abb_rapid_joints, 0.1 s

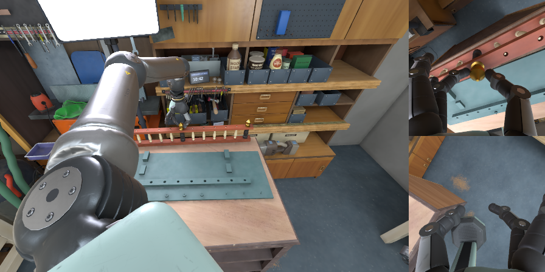R joints 112 46 -113 126 -71 -17 -102, 533 -204 220, 43 -1 -90, -2 -100 0, 40, tips 0 -30 145, 23 102 129, 0 28 147, -23 103 129. L joints 108 61 -141 51 -67 28 -168, 501 680 136, 0 0 -100, 34 -94 0, 24, tips 0 23 145, 23 -77 145, 0 -19 146, -23 -78 145. Torso joints 931. Base. Head 48 42. Camera 111 64 705, 49 55 -67, 74 -67 0
T_ROB_R: MoveAbsJ [111.9,45.7,-113.0,125.6,-70.6,-16.8,-101.7], vmax, fine, tool0;
T_ROB_R: g_MoveTo 40.1;
T_ROB_R: Set_thumb [0.0,-29.6,144.9];
T_ROB_R: Set_index [23.0,102.5,129.1];
T_ROB_R: Set_middle [0.0,28.2,146.6];
T_ROB_R: Set_ring [-23.0,102.6,129.1];
T_ROB_L: MoveAbsJ [108.3,60.7,-140.8,51.4,-66.7,27.9,-167.7], vmax, fine, tool0;
T_ROB_L: g_MoveTo 24.2;
T_ROB_L: Set_thumb [0.0,22.8,144.5];
T_ROB_L: Set_index [23.0,-77.4,145.3];
T_ROB_L: Set_middle [0.0,-19.1,146.4];
T_ROB_L: Set_ring [-23.0,-78.0,145.0];
Set_torso [931.4];
Set_base [0.0,0.0,0.0];
Set_head [48.0,42.1];

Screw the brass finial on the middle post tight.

T_ROB_R: MoveAbsJ [111.9,45.6,-113.0,125.6,-70.6,-16.7,-101.6], vmax, fine, tool0;
T_ROB_R: g_MoveTo 40.3;
T_ROB_R: Set_thumb [0.0,-29.3,144.9];
T_ROB_R: Set_index [23.0,102.5,129.0];
T_ROB_R: Set_middle [0.0,28.9,146.5];
T_ROB_R: Set_ring [-23.0,103.0,129.4];
T_ROB_L: MoveAbsJ [105.9,61.2,-136.1,49.7,-69.2,26.0,-151.5], vmax, fine, tool0;
T_ROB_L: g_MoveTo 23.9;
T_ROB_L: Set_thumb [0.0,22.4,143.8];
T_ROB_L: Set_index [23.0,-77.8,145.2];
T_ROB_L: Set_middle [0.0,-18.9,145.8];
T_ROB_L: Set_ring [-23.0,-78.6,144.8];
